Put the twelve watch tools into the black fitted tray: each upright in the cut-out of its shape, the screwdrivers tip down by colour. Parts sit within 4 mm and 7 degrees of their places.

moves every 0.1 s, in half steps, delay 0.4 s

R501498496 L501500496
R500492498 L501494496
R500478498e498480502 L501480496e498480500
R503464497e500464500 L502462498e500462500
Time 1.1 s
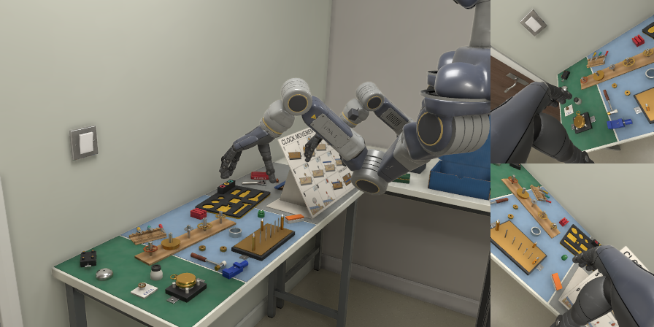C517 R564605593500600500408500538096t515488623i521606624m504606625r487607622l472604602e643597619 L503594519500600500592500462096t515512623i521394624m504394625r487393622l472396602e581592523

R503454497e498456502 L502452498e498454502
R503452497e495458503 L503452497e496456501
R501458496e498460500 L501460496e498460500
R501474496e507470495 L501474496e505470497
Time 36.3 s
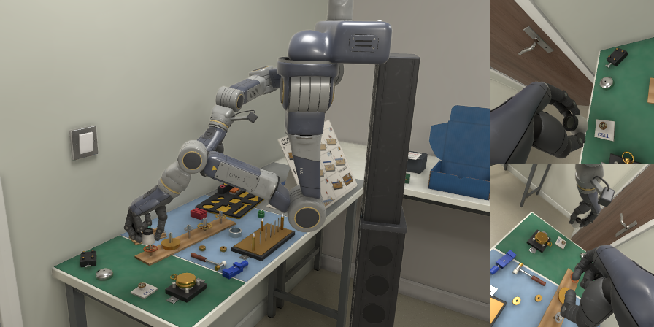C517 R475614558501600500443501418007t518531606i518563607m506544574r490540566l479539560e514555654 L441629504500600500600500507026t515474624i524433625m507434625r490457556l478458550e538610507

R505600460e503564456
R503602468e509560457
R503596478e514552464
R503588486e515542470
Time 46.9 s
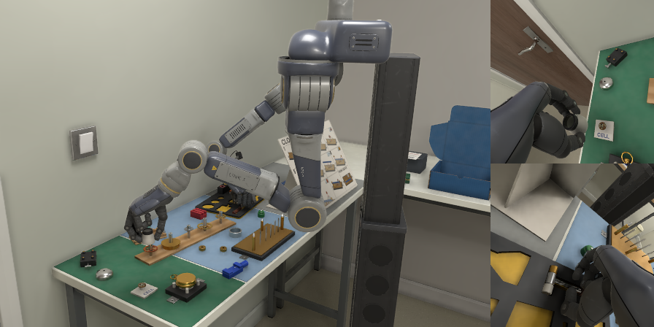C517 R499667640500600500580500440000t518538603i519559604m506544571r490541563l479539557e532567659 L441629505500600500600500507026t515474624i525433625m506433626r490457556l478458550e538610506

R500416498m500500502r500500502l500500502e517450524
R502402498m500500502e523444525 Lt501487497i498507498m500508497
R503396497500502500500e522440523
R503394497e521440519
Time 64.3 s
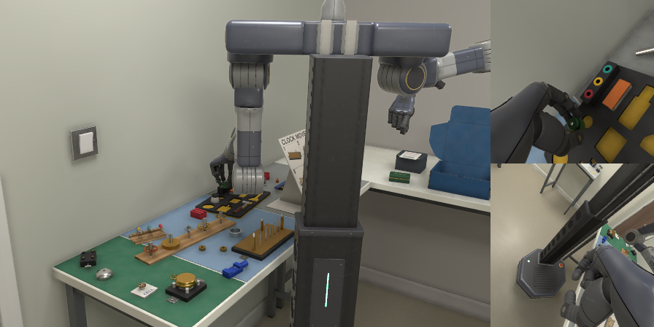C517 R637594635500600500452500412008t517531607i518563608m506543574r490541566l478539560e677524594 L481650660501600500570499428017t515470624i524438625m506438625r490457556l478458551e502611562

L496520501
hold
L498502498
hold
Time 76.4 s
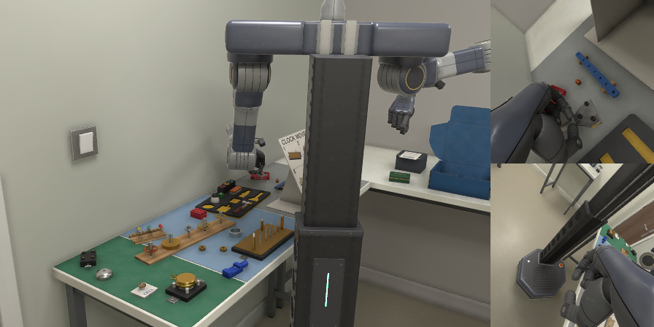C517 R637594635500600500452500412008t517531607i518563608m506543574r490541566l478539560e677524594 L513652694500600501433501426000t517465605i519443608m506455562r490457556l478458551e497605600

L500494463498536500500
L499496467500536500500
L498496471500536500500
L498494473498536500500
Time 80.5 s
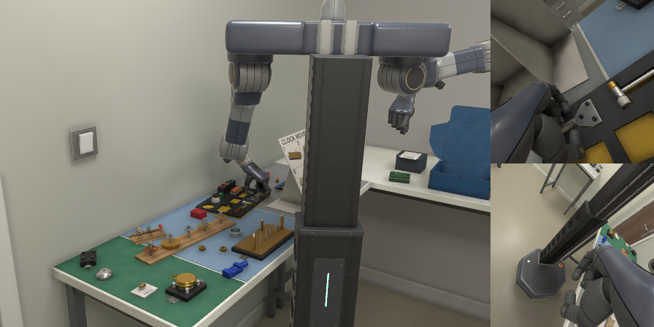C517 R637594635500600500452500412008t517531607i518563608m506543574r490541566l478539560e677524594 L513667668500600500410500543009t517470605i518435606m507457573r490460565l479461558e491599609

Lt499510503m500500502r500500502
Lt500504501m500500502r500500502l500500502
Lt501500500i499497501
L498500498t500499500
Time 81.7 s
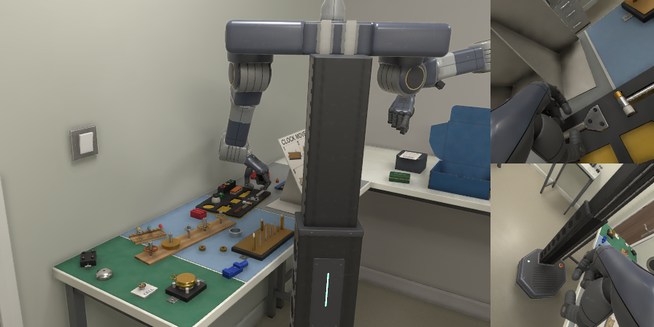C517 R637594635500600500452500412008t517531607i518563608m506543574r490541566l478539560e677524594 L512656667500600500408500538013t517473606i517432608m507457574r490460566l478461560e491601607

L486482479498462500500
L486484481498464500500
L488486481500466498500
L489490483500470500500
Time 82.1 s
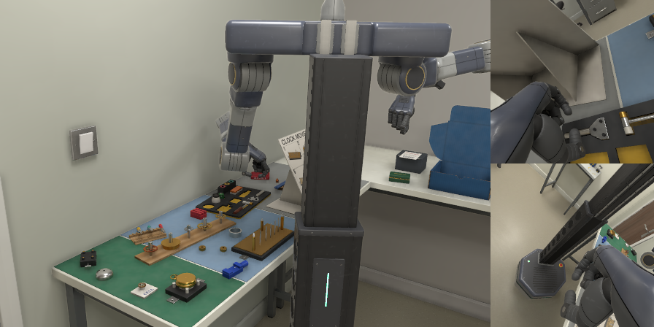C517 R637593635500600500452500412008t517531607i518563608m506543574r490541566l478539560e677524594 L509644663500600501401500510013t517473606i517433608m507457574r490460566l478461560e492606595

L491494486500476500500
L494496490500484500500
L495498495
L498500498500498500500
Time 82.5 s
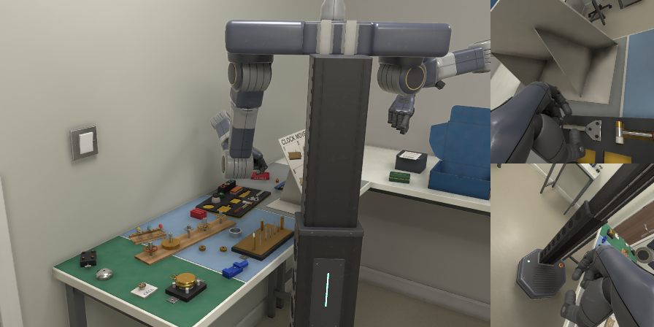C517 R637594635500600500452500412008t517531607i518563608m506543574r490541566l478539560e677524594 L507642659501600500401501487013t517473606i517433608m507457574r490460566l478461560e494609589

hold
hold
hold
Lt500502503i500497504m499500503
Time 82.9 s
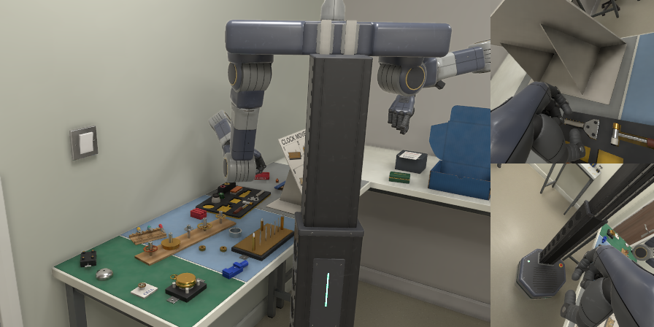C517 R637594635500600500452500412008t517531607i518563608m506543574r490541566l478539560e677524594 L506641658500600500403500477013t517473606i517433608m507457574r490460566l478461560e496610584

Lt501511513i500486514m499496520
Lt501525517i502472516m498474542
Lt501531513i504469510m500450544
Lt498527504i506478502m501444527
Lt497515499i505491499m502467508
Li503497499m501483500
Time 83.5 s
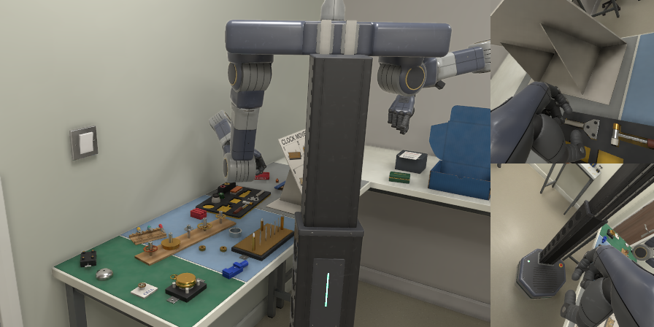C517 R637594635500600500452500412008t517531607i518563608m506543574r490541566l478539560e677524594 L506641658500600500403500476019t518476612i517428615m506457581r490460566l478461560e496610584

hold
hold
hold
B499500505
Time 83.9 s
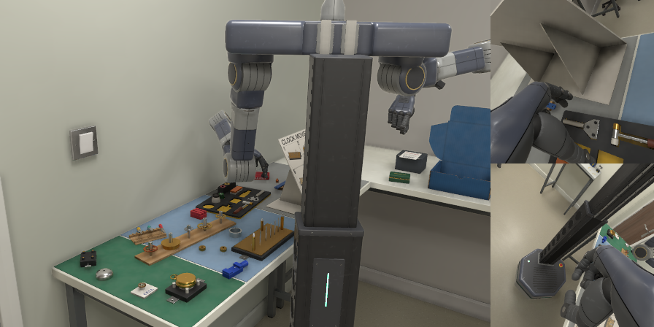C517 R637594635500600500452500412008t517531607i518563608m506543574r490541566l478539560e677524594 L506641658500600500403500477096t516511623i523395624m506399626r490460566l478461560e496610584

B497500515
B495500526
B493501537
B491501547
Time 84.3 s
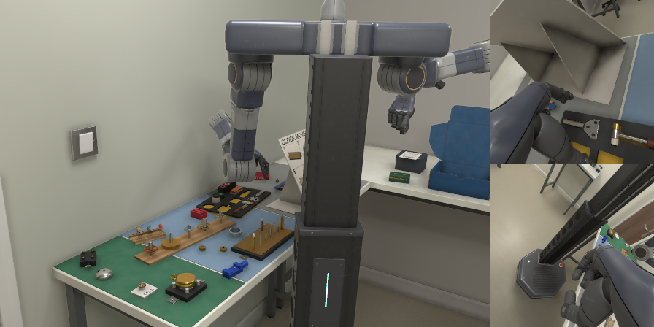C517 R637594635500600500452500412008t517531607i518563608m506543574r490541566l478539560e677524594 L506641658500600500403500477096t516512623i524397625m506394625r490460566l478461560e496610584

B490501555
B489501562
B487501568
B486500573
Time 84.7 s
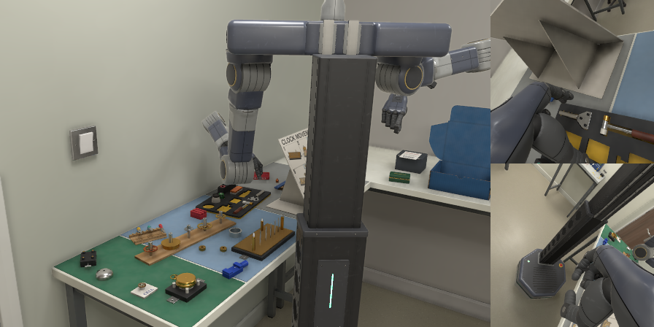C517 R629594640500600500460500408008t517531607i518563608m506543574r490541566l478539560e671524604 L497641651500600500405500468096t516512623i524397625m506394625r490460566l478461560e492610574

L499498496 B486500576
B486501578
B486501577
B486501575
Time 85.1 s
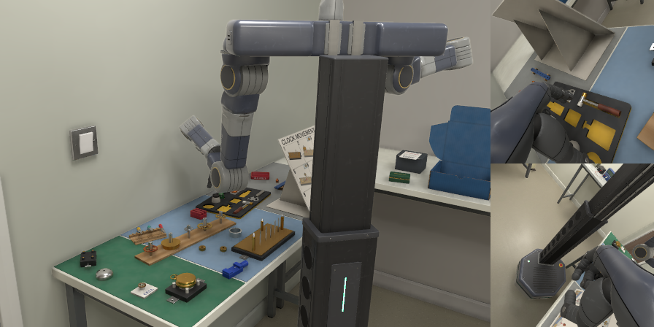C517 R612594646500600500476500403008t517531607i518563608m506543574r490541566l478539560e661524617 L480641635500600500412500452096t516512623i524397625m506394625r490460566l478461560e488610561

B487501571
B488501565
B489500558
B490500550
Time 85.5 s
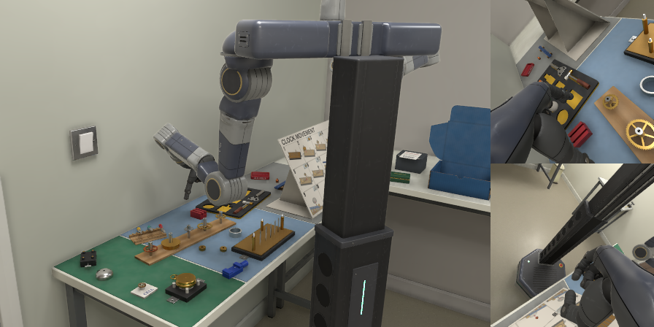C517 R588594651500600500500500400008t517531607i518563608m506543574r490541566l478539560e642524634 L462641608500600500426500433096t516512623i524397625m506394625r490460566l478461560e488610539

B492501542
B494501531
B497500520
B499500509
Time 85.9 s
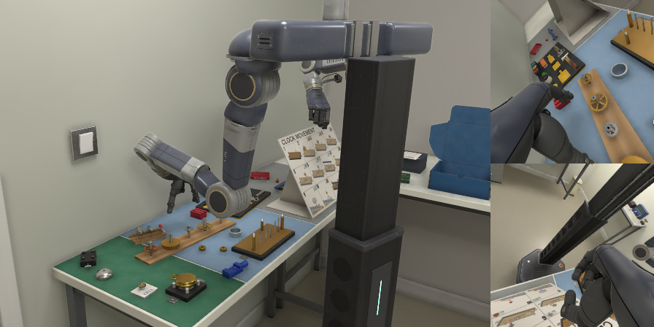C517 R566593650500600500520500402008t517531607i518563608m506543574r490541566l478539560e623524645 L451641583500600500441500419096t516512623i524396625m506394625r490460566l478461560e491610520

hold
hold
hold
hold
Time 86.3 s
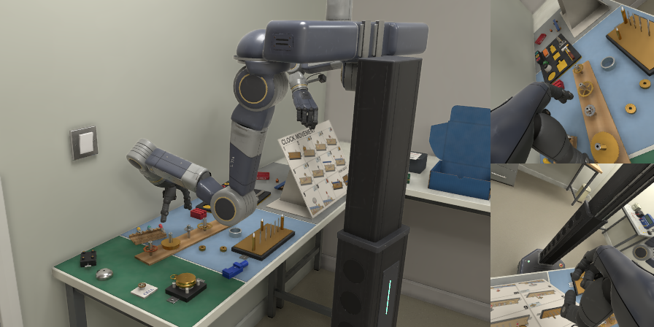C517 R555593648500600500530500405008t517531607i518563608m506543574r490541566l478539560e612524649 L448641569500600500450500413096t516512623i524396625m506394625r490460566l478461560e494610511

hold
hold
hold
hold
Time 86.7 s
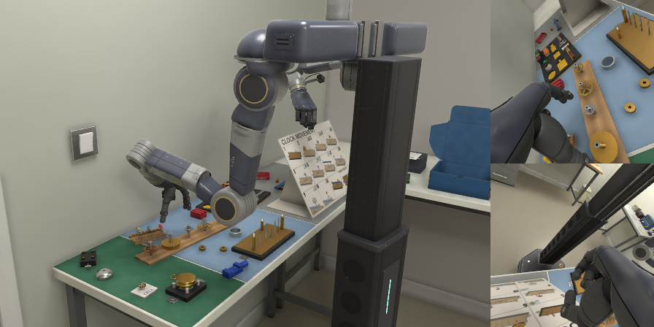C517 R555594648500600500530500405008t517531607i518563608m506543574r490541566l478539560e612524648 L448641569500600500450500413096t516512623i524396625m506394625r490460566l478461560e494610511

hold
L499500496t500498501i500501500m500501500
L483500486500492500500t499492502i500505501m500505500
L462502475500484500500i500504500
L443506463500478500500i500500499m500505500
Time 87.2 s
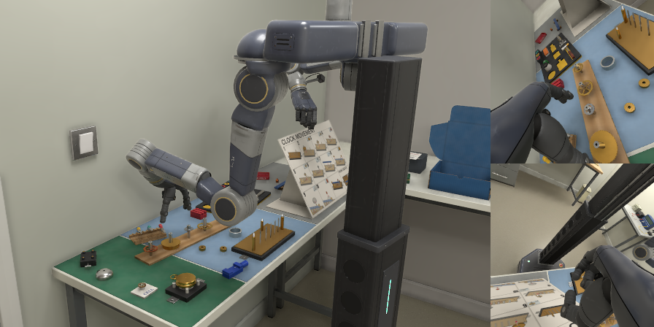C517 R555594648500600500530500405008t517531607i518563608m506543574r490541566l478539560e612524648 L448641569500600500450500413096t516512623i524396625m506394625r490460566l478461560e494610511

L427508451500472500500t500499500i500497498m500505500
L418510443500468500500i501496498
L415510441500466500500t500501500i501493498m501500500
L414508443500466502500t500496501i500494499m500501500r500500499l501500499
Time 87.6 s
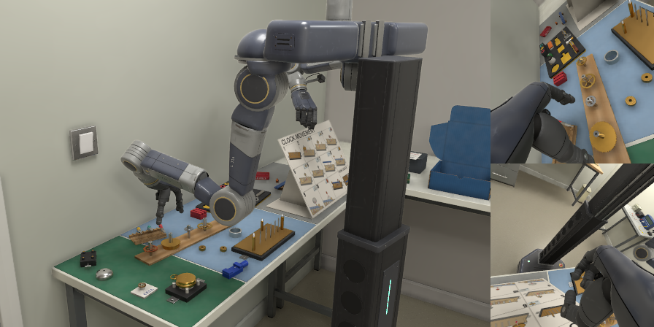C517 R556594648500600500530500405008t517531607i518563608m506543574r490541566l478539560e612524648 L441642565500600500459500409087t515504625i523405627m506399625r490460566l478461560e492609511

L414508443500466502500t500499500i500495498r500501500l501500500
L414510445500466502500i500499499m500501500r500501500
L413510448500466502500t500503499r500500501
L413508457500464502500t500496500m500503500r500499499l500500499
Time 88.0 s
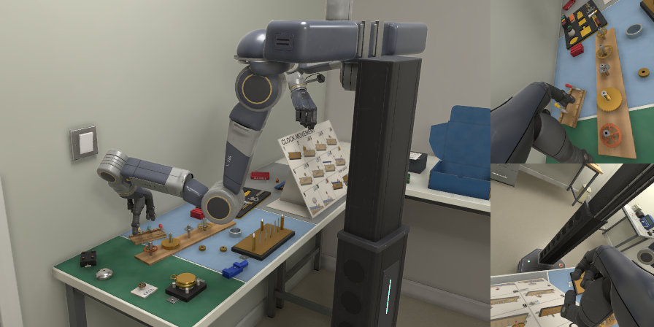C517 R555594648500600500530500405008t517531607i518563608m506543574r490541566l478539560e612524648 L424644554501600500480500402087t515505625i524403627m507402625r490460566l478461560e488608510

L416510463500464500500t500501500i500501500m500499500r500499500l500501500
L430524475500470500500t500497500i500502500m500501500r500500499l500500499
L448538485500478502500t500502500i500501500m500498500r500500501l500500501
L471538494500488502500m500499500
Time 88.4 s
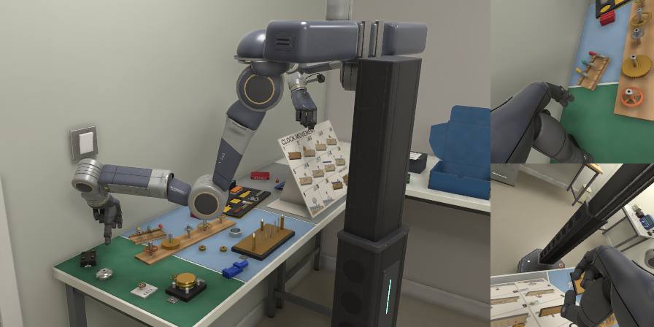C517 R555593648500600500530500405008t517531607i518563608m506543574r490541566l478539560e613524648 L404646543500600500507500400087t515504625i523401626m506403625r490460566l479461560e479605510

L490530498500494502500
L500516498
L504506499
Lr500500499
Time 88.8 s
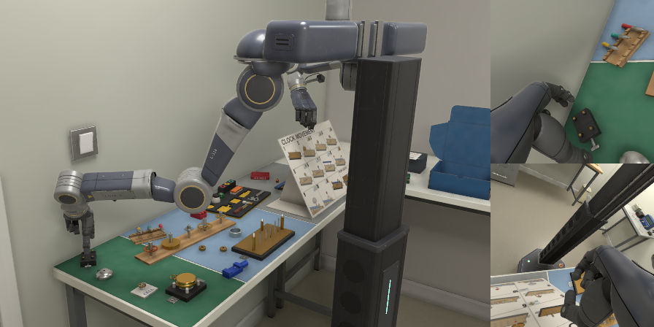C517 R555593648500600500530500405008t517531607i518563608m506543574r490541566l478539560e613524648 L390654538501600500527500404086t515503625i523402626m506402625r490460566l479461560e469600509

Ll500500499
hold
hold
L502510502500502500500
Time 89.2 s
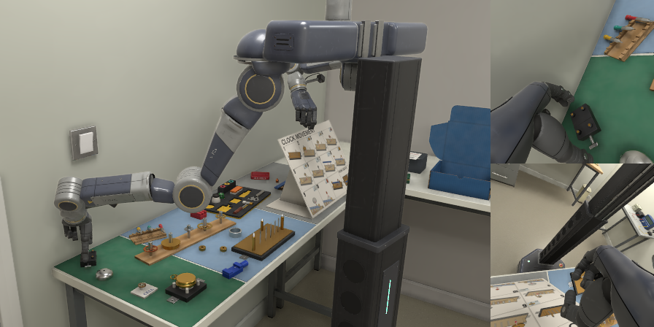C517 R555593648500600500530500405008t517531607i518563608m506543574r490541566l478539560e613524648 L390656538500600500528500404087t515504625i523402626m506402625r490460567l479461560e469600509

L503520505
L503526503
L502528500
L502526498
L502518498
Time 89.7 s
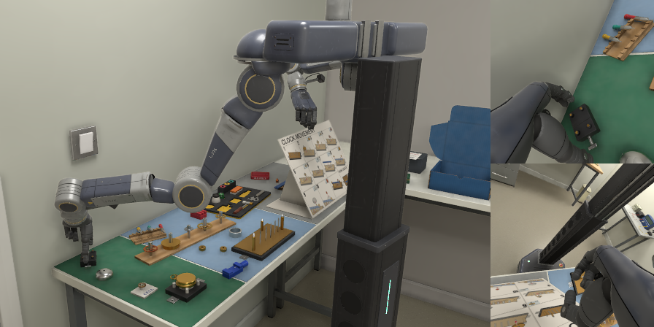C517 R555593648500600500530500405008t517531607i518563608m506543574r490541566l478539560e613524648 L390658538500600500528500404087t515504625i523402626m506402625r490460566l479461559e469600510

L500510498
hold
hold
Lt500498500i500503500m500504500
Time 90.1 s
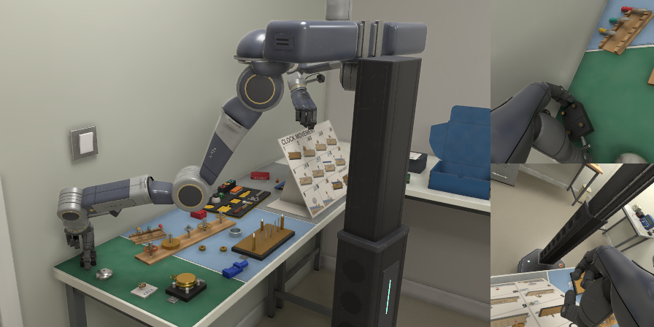C517 R555593648500600500530500405008t517531607i518563608m506543574r490541566l478539560e613524648 L390663539500600500527500404087t515504625i523402626m506402625r490460566l479461559e469599510

L502498498t500497500i500504500m500505500
Lm500505500
Lt500498500i500503500m500505500
Lt500498500i500503500m500505500
Lt500498500i500503500m500505500
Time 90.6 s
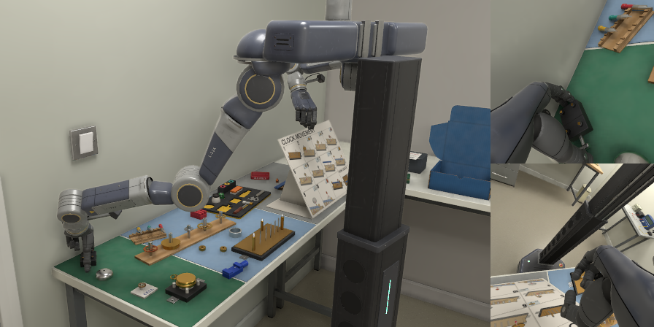C517 R555593648500600500530500405008t517531607i518563608m506543574r490541566l478539560e613524648 L390664539500600500528500404083t515503625i523404626m506404625r490460566l479461559e468599510

Lt500498500i500503500m500505500
Lt500502500i500503500m500499500
Li500503500m500499500
Li500503500
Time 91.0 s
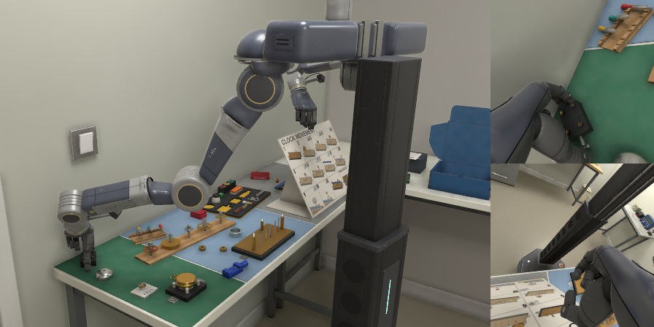C517 R555593648500600500530500405008t517531607i518563608m506543574r490541566l478539560e613524648 L390664539500600500528500404075t515500625i523409626m506410625r490460566l479461559e468599510

Lt500502500i500503500
Li500503500
Lt500496501i500501500m500502500
Lt500487501i500504500m500506499r500500498l500500498
Lt501480501i500507500m500510499r500500497l501500497
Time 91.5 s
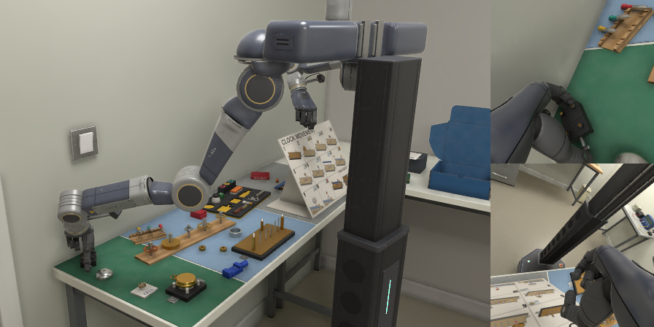C517 R555593648500600500530500405008t517531607i518563608m506543574r490541566l478539560e613524648 L390664539500600500528500404076t515502625i523413626m506411626r490460566l479461559e468599510

Lt501481501i499510500m500509499r500500497
Lt501482500i499511499m500510498r500500497l501499497
Lm500510499r500500497
Lr500500497l500500498
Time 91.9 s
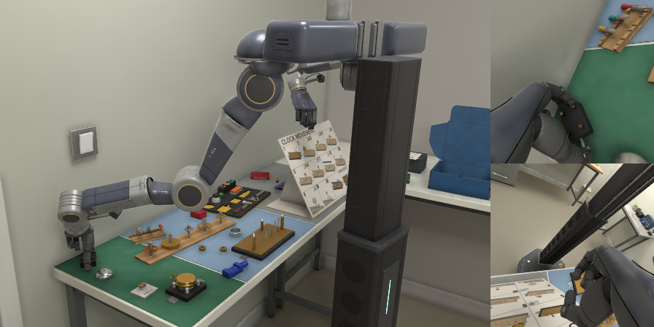C517 R555593648500600500530500405008t517531607i518563608m506543574r490541566l478539560e613524648 L390664539500600500528500404072t515500625i523413626m506413625r490460564l478461558e468599510

Lt500481500m500508499r500500497l500500498
hold
Lr500499498l500499498
Rt501497504i500504505m500500504
Rt501486514i499516515m499505523
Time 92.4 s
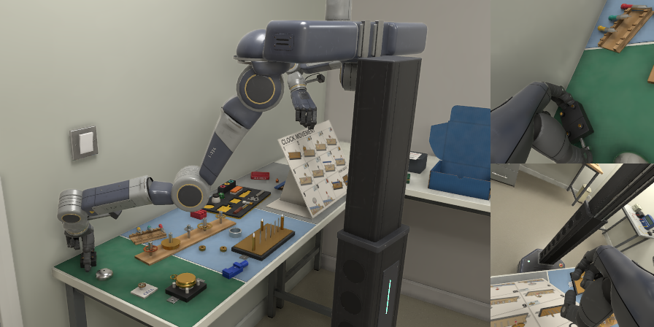C517 R555593648500600500530500405008t517531607i518563608m506543574r490541566l478539560e613524648 L390664539500600500528500404070t515500625i523415625m507415625r490460560l479460554e468599510

Rt501472517i500530516m497528544 Lt501481501r499499499l500499499
Rt499467512i506535508m498552543
Rt498473502i505521501m499550524
Rt497485498i505508499m503534506 Lr500499499
Rt498493498i503503499m503516500
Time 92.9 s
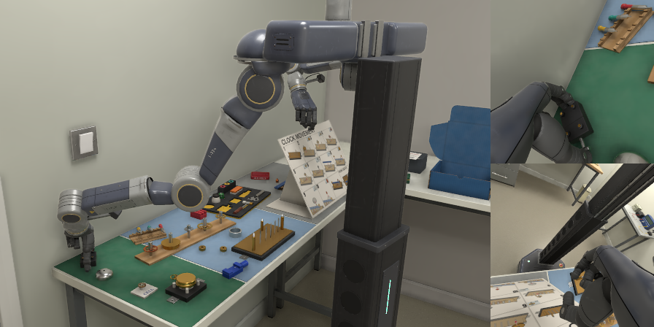C517 R555593648500600500530500405024t518522617i517576621m506545591r490541566l478539560e613524648 L390664539500600500528500404070t515500625i523415625m507414625r491459557l479459552e468599510

hold
hold
Ri500501500m500501500
R501500496t500502501i500498501m500498500
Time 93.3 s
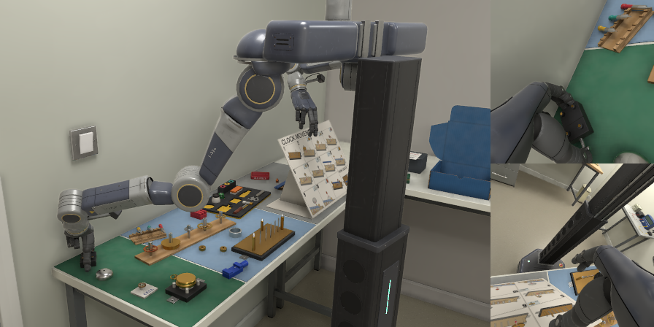C517 R555593648500600500530500405095t516491624i522603625m504599626r490541566l478539560e613524648 L390664539500600500528500404070t515500625i523415625m507414625r490458557l478458551e468599510

R496506483500504500500 L502486498
R487514464500510500500 L502468498
R476524442500516500500e497514503 L502448498
R467532423500522500500t500501500e495516505 L502430498
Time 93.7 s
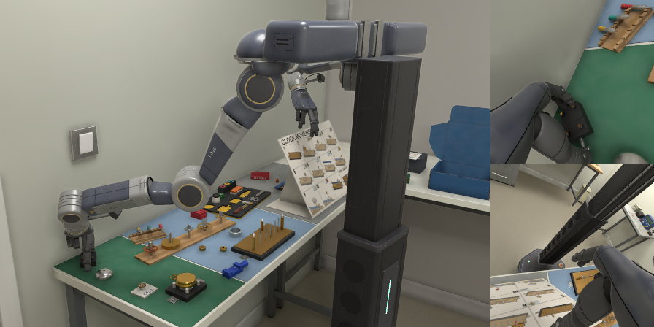C517 R555594648500600500530500405096t515488623i524606624m507605625r490541566l478539560e613524648 L390664539500600500528500404070t515500625i523415625m507414625r490458556l478458551e468599510

R462538412500524500500e488522508 L506426501500496500500
R458540409500524502500e486526509 L508430502500494500500
R456540409500522502500e479532512 L510448502500492500500
R458540409500520502500e468530514 L511468504500492500500
